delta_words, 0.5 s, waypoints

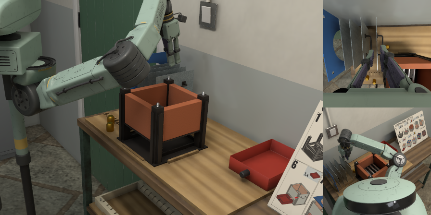R 51 355 1289, 22 96 18, 58 2 -81, 16. Base. Camera 600, 1 39 92, 100 -4 0

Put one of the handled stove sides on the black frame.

R right 13 down 49 away 12 ccw 1 B500500500
